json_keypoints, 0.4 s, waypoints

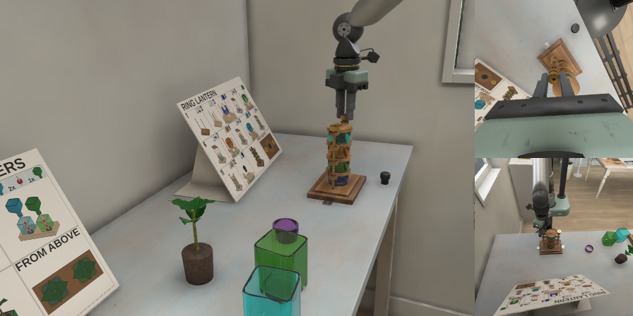R 462 -44 199, 0 0 -100, -84 54 0, 23. Base. Camera 211 1046 489, 45 -83 -34, -89 -46 -6
{"arm": {"points": [462.1, -44.5, 319.1, 480.5, -55.9, 199.1, 444.0, -32.4, 199.1]}, "base": [0.0, 0.0, 0.000]}

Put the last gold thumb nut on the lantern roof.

{"arm": {"points": [462.7, -43.7, 319.0, 470.8, -60.7, 199.0, 455.1, -26.4, 199.0]}, "base": [0.0, 0.1, 0.000]}
